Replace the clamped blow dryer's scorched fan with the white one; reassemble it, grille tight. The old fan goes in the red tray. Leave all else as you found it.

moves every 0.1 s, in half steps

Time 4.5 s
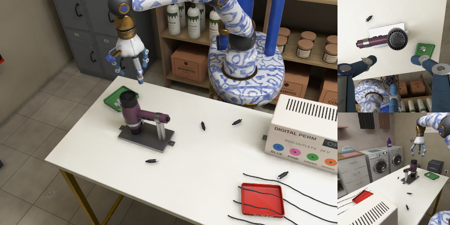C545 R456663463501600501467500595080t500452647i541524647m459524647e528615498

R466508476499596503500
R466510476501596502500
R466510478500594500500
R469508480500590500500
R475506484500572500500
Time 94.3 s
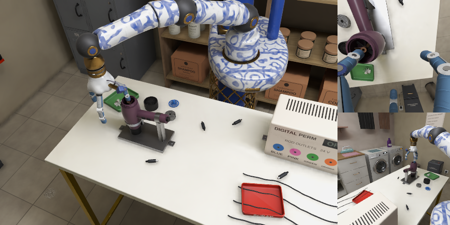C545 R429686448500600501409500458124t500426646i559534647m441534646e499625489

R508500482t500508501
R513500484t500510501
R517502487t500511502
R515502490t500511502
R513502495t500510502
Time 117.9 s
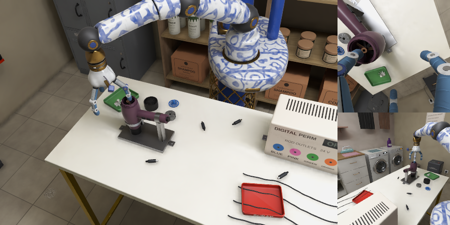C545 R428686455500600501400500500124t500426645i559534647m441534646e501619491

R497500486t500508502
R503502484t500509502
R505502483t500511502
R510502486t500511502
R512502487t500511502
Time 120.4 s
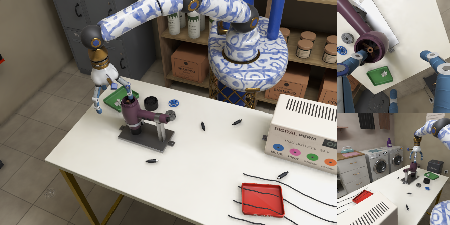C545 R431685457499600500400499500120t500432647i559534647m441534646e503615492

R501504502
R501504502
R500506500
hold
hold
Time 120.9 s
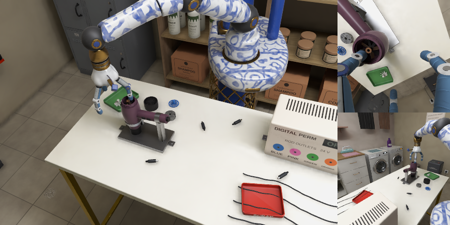C545 R431686457499600500400499500120t500432647i559534647m441534646e503615492

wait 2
R501494502
R501486502
R501476502
R502474499
R503482497
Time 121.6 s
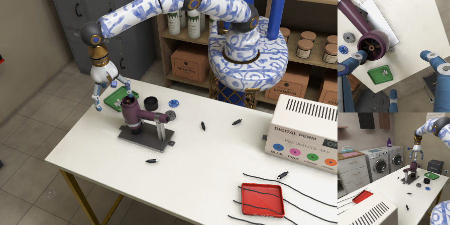C545 R431682458499600500400499500120t500432647i559534647m441534646e504614493

R507490495
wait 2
R500500500
hold
R500500500
R494504502
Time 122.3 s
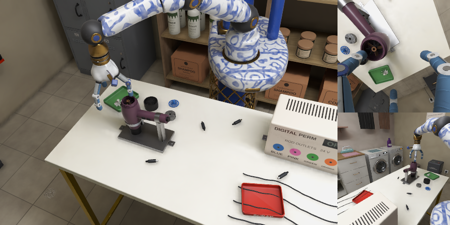C545 R432681457499600500400499500120t500432647i559534647m441534646e505613493

R491510503
R492514501
R498516501
R500514500
R498512501
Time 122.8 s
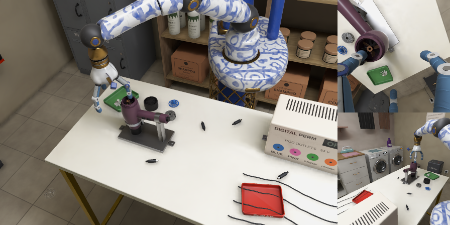C545 R431684457500600500400500500120t500432647i559534647m441534646e503615492

R488506507
R478500510
R474500499
R478502480
R487504471
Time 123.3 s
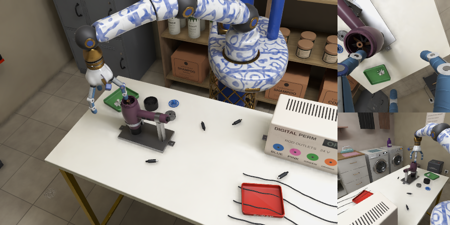C545 R426685457500600500400500500121t500431647i559534647m441534646e498622492

R499502468
R512498470
R521498475t500502500
R529500487
R533500498
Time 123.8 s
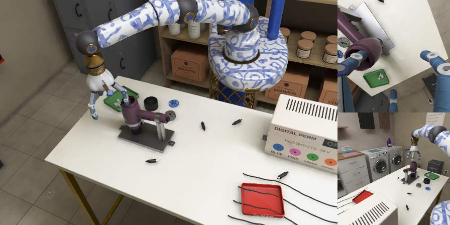C545 R429685450499600500400499500119t500433647i559534647m441534646e500622489

R531498510
R525498521e529458502
R515498529t500496499
R504498533t500495499
R488500532t500495499
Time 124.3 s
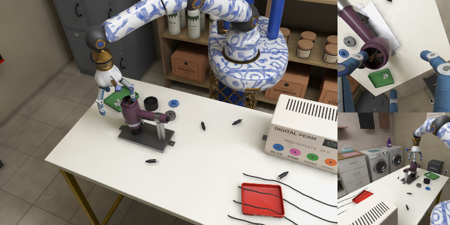C545 R434685455499600500400499500118t500435647i559534647m441534646e506612491

R478500527t500495499
R470500517t500494499
R466498511t500497500
R469500492
R476500477t500501501
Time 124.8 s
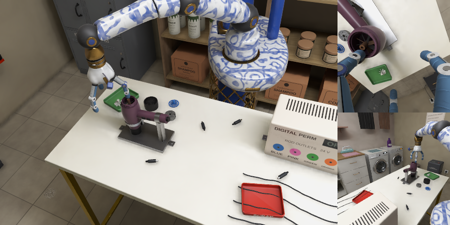C545 R427685458500600500400500501122t500429646i559534647m441534646e500619492

R487496477t500503501
R499490481
R504484488t500502500
R507480497
R523484511
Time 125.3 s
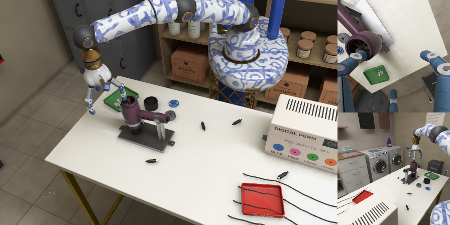C545 R426682454499600500400499500120t500432647i559534647m441534646e498623491

R541490519
R535494515
hold
R501500502
hold
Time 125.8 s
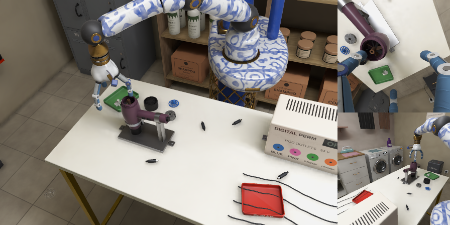C545 R432681457499600500400499500120t500432647i559534647m441534646e505613492

hold
Rt500502500i498499500m503499500
R502500499t500508500i493496500m508496500
R506500498t500511500i490494500m511494500
R508498499t500510500i490494500m511494500
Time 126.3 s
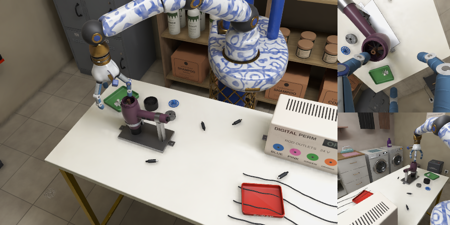C545 R433681457499600500400499500102t500441647i552530647m449529646e505612492

R506498500t500507500i490494500m511494500
R506498500t500504500i490494500m511494500
R506500498t500504500i490494500m511494500
R507500497t500506500i490494500m510494500
R508500499t500508500i490494500m510494500
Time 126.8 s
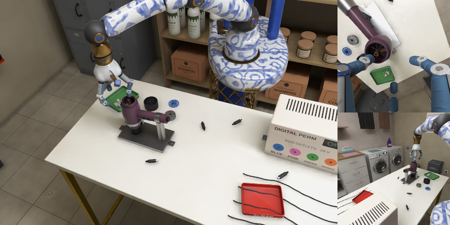C545 R435681456499600500400499500074t500449647i537521647m464521646e507611492

R508498499t500510500i489494500m510494500
R510498498t500512500i489494500m510494500
R510500498t500512500i489494500m510494500
R510498498t500512500i489494500m510494500
R510498498t500512500i489494500m510494500
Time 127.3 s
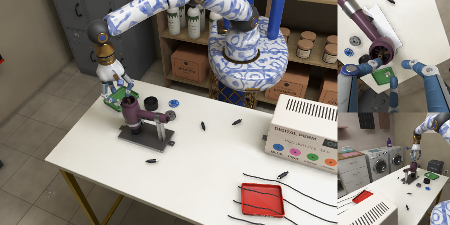C545 R437681456499600500400499500040t500466647i522513647m479512647e509609492

R510500498t500512500i490494500m509495500
R510500498t500512500i495497500m505497500
R510500498t500512500i496498500m504498500
R510498498t500508497i488493494m512493495
R510498498t500501500i499499500m501499500
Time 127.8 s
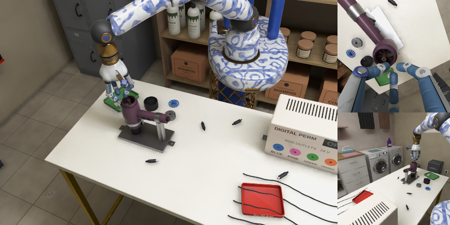C545 R440680456499600500400499500011t500483645i510506645m490506645e511607492

R510500498t500503499i497498498m503498498
R510500498t500512495i489493492m512493492
R510498498t500500501i503502501m497502501
R510498498t500498502
R510498498
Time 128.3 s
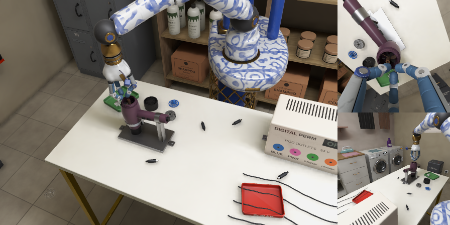C545 R443680455499600500400499500012t500485646i511507645m489506645e513605492

R510500498
R508500499
R508500499
R508498499
R508498499
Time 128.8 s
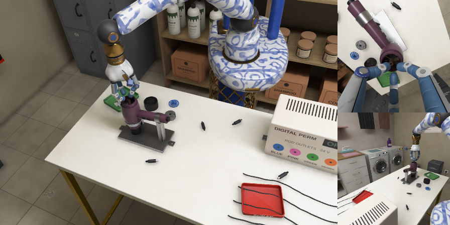C545 R445680455499600500400499500015t500484647i513508646m487508646e515603492

R506500500
R506500498
R506500498
R506500500
R504500500
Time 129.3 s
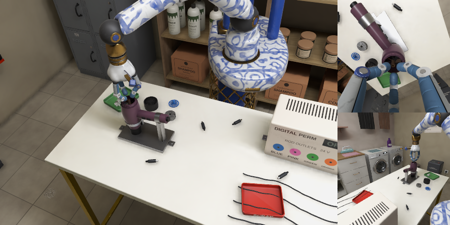C545 R446680455499600500400499500015t500484647i513508646m487508646e516602492

R503508501
R502516499
R500516500
R500512500
hold
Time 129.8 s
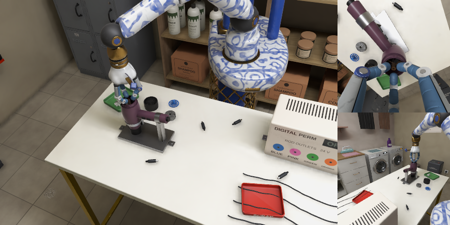C545 R447684455499600500400499500015t500484647i513508646m487508646e516603492

R500504500
hold
hold
hold
R500504500t500506500i496498501m503498501
R500508500
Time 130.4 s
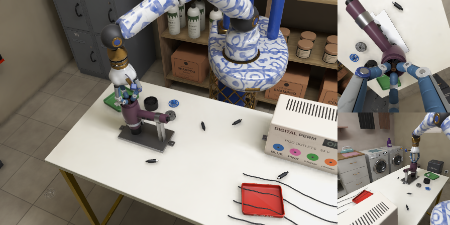C545 R447685455500600500400500500012t500486647i512507647m487507647e516603492

R500510500t500506500i496497500m504498500
R500510500t500506499i494497499m505497499
R500510500t500501499i498499499m501499499
R500510500t500503499i496498498m503498499
Rt500502498
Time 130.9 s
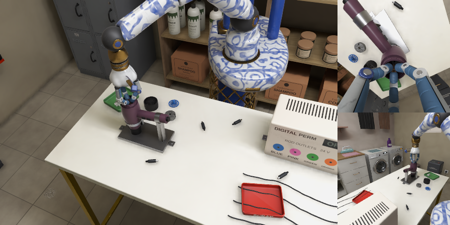C545 R447686455499600500400499500006t500489647i510505647m490505646e516603491

Rm502499499
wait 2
Rt500505498i495498498m503498499
Rt500509496i490495495m507496496
Rt500513494i485492491m512493493
Ri484491490m514492492
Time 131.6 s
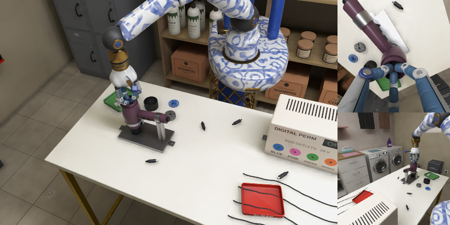C545 R447686455499600500400499500005t500490646i509505647m491505646e516603491

Rt500512494
hold
Rm513492492
R500502500
R500498500
R500496500
R500494500
R500492500
hold
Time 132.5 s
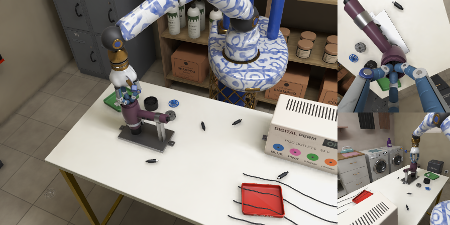C545 R447686454500600500400500500004t500490646i509505647m491505646e516603491

R500494500
R500494500
hold
R500492500500498500500
R500492500500488500500
R500490500500478500500
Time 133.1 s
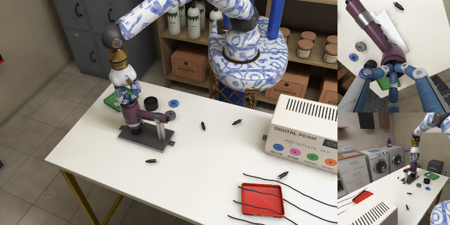C545 R447685454500600500400500497005t500490647i509505647m490505646e516603492

R501490502500474500500
R501490502500472500500
R502496499499472498500t500507496i489493493m511495494
R502496499500472500500t500508495i488493492m512495493
R503496501500472500500t500502502i503501502m497503502
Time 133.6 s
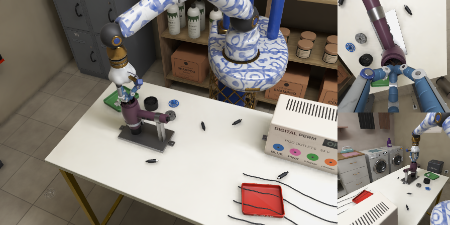C545 R447683454500600500403500474000t500493645i505504645m493503645e515602493

R500496500500474500500
R500498500500484500500t500503501
Rt500504497i494496497m506497497
Rt500508495i488492493m513493494
Rt500509494i487491492m513492493
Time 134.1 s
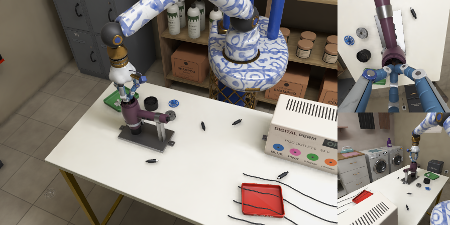C545 R447683454499600500408499460000t500494646i506505646m493505646e515602494

Rt500503499i496496498m504497499
hold
Rt500502498m503498498
R500500500499498498500t500503498m504498498
hold
R498500501t500504498
hold
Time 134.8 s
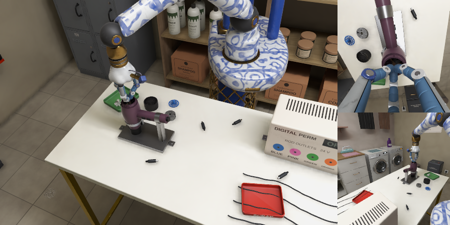C545 R447683455500600500409500459000t500493647i506504647m493504646e515602494

R500500500
Ri496497498
R500496500t500503498i497498498m503499498
R500490500t500497499i502501499m499501499
R500480500t500490500i508504500m493504500
R500468500t500488500i510506500m491506500
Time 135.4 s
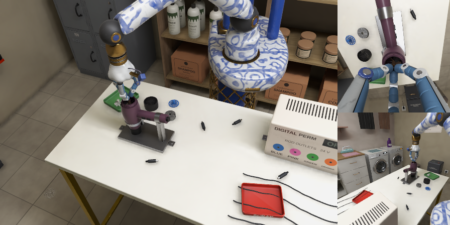C545 R447680454500600500409500459008t500487646i510506646m490506646e515602494

R500466500t500491501i508504501m492505501
R500474500t500496500
R500484500
R500492500
hold
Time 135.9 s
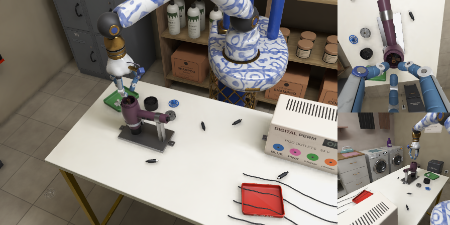C545 R447675455500600500409500459021t500481646i516509647m484509646e516601495

hold
R501512502t500502500i498499500m502499500
R501522502t500503499i496497498m504498498
R500528500t500511495i486492492m514492493
R500526500t500501500i498499499m501499500
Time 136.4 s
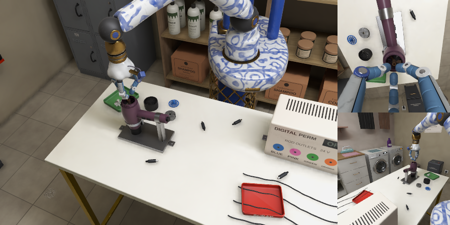C545 R447679455500600500409500459006t500488644i508505643m491505643e515601495

R500524500t500506497i491495495m508495496
R501520502t500496503i507504504m494503504
R500516500t500501500i498499500m503499499
R500512500t500496503i507504504m495503503
hold
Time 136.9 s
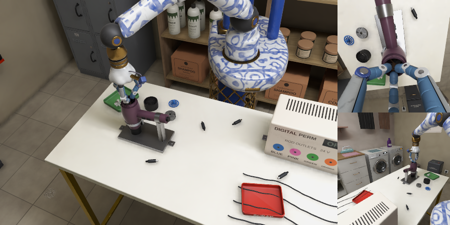C545 R447684455500600500409500459009t500486646i510506645m490506645e515602494

R500502500
hold
hold
R500506500t500506499i496498500m503498500
R500510500t500506499
R500512500t500505500m504498500
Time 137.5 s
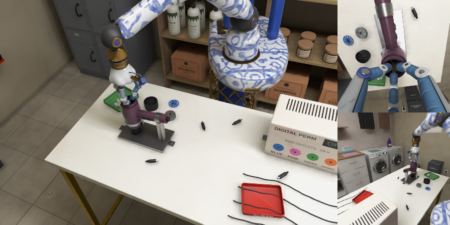C545 R447685455500600500409500459009t500488646i511507647m489506646e514603494

R500510500i496497500m504498500
R501508502t500501500i498499499m501500500
R500510500t500502498i497498498m501499499
R500510500
hold
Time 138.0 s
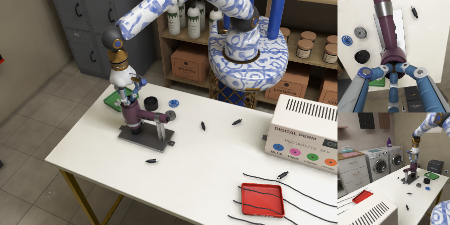C545 R446686455499600500409499459005t500490646i510505646m491505645e514603494

Rt500502499i498499499
hold
Rt500504499i497498499m502499500
Rt500508496i491495495m507495496
Rt500513493i484491491m513492492
Rt500515492i482490489m516490490
Rt500514492
Ri483490489
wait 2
R500504500
R500500500
R500496500
hold
R501494502
R501492502
R500492500
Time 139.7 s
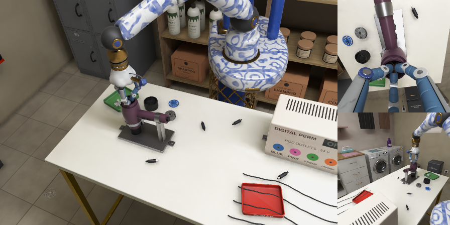C545 R447686455500600500409500459005t500490646i509505646m491505646e514603494

R500490500
hold
R502490499500498500500
R502488499500488500500
R500488500500478500500m516489489
R500488500500474500500
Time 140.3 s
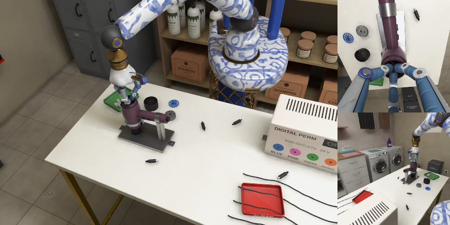C545 R447685455500600500412500452004t500489646i509505646m490504646e514603494

R500488500500472500500
R500488500498472501500t500515491i485491490m517491488
R500486500498472501500
R500486500500472500500
R500488500500472500500
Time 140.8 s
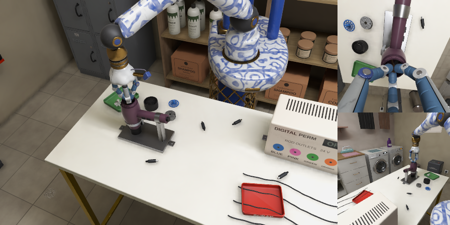C545 R447684454500600500428500431004t500490646i508505646m489503646e514602495

R501490502i487489490m519492488
R501490502500494500500
hold
hold
R501498502t500511494i490491493m515494491
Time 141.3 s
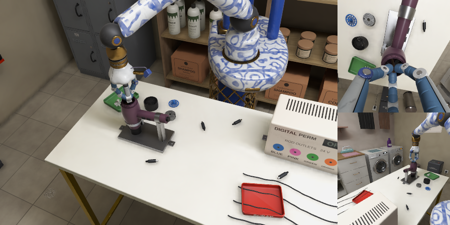C545 R446683454500600500433500425004t500490646i508505646m489503646e513602496

R501502502t500504499i496497498m505498498
R501504502t500499500i501500500m499500500
R501506502t500498500i501500500m499500500
R500508500t500498500i502500500m498501500
R500508500t500497500i502501500
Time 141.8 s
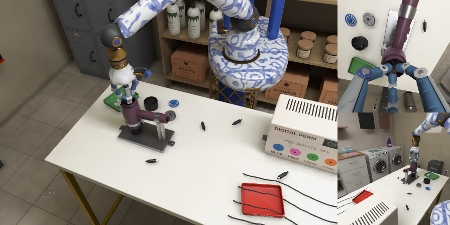C545 R446684455500600500433500425009t500488646i510506646m488504646e513602496

Rt500497500i503502500m497502500
Rt500496500i503502500m497502500
Rm496502500
hold
Rt500500501i500500501m502502501
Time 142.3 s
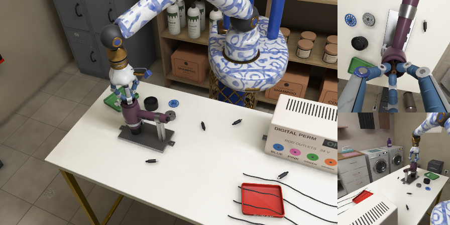C545 R447685455500600500433500425014t500485645i512507646m485506646e513602496

Rt500502501i498498501m504501501
Rt500503501
R500504500t500504500i497498500m504499500
Rt500505500i496497500m504498500
Rt500504500i500499500m504498500
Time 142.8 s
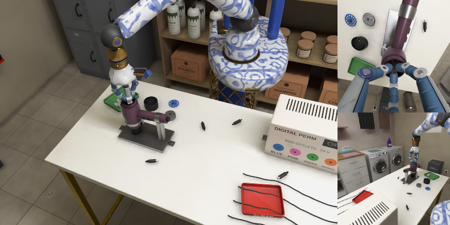C545 R447685455500600500433500425007t500489647i510506647m489506647e513602496

Rt500501500i498498499m502499499
Rt500504497i492495495m507495495
Rt500507495i486492491m512492491
Rt500509495i485491491m514492491
Ri486492492m513493492
Rt500508496
Ri487493492
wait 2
R502498499
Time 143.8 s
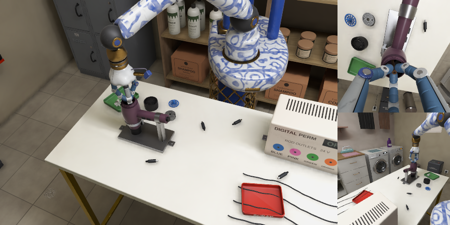C545 R447685455500600500433500425005t500491645i509505646m490505646e513602496

R502496499500502500500
R502492499500516500500
R500490500501530502500
R500488500501536502500
R500486500500538500500
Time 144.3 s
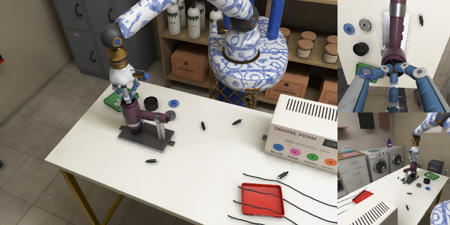C545 R447684455500600500419500441005t500490646i510504646m491506646e514602495

R500486500498538501500
R501484502498538501500i486496492m513493492
R501484502500536500500
R501484502500536500500
R501490502500538500500i490497495m508493495
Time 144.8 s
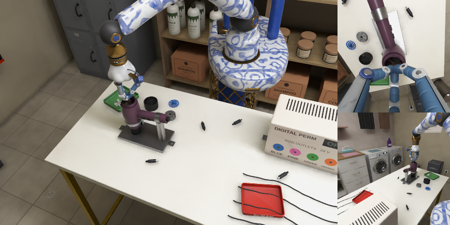C545 R447681454500600499405500469000t500494644i506502644m495505644e515602494

R500492500502538499500t500504498i492496496
R500492500502536499500i491496495m508493495
R500490500500536500500t500500502i499501502m500498502
R502484499501538502500
R500480500501534502500t500502502i498500502m501498502
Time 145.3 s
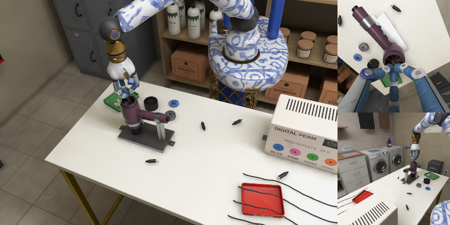C545 R447678455500600500400500508001t500492647i508504647m493505647e517602492

R500488500500522500500t500503500i497499500m502498500
Rt500504498i494497497m505496497
R500500500t500505497i493497496m506496496
hold
Rt500505498m506496497
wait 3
R500494500t500504498i494497497m505496497
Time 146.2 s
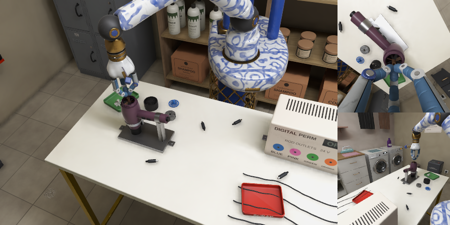C545 R447677455500600500401500514000t500493647i507503647m494504647e517602492

R500490500t500499499i499500498m500499498
R500490500t500492499i506504499m493503499
R500492500t500489500i509506500m490505500
R500494500m491505500
hold
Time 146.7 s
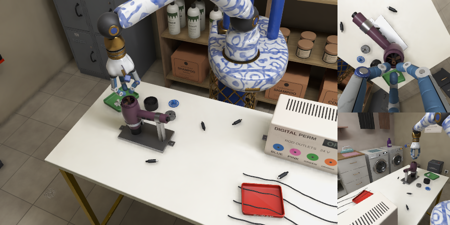C545 R447675455500600500401500514013t500484647i513507646m488507646e517601492

Rt500498500
hold
Rt500501499i499499499
R500506500m501499500
R502514499t500502500
R502520499i499500500
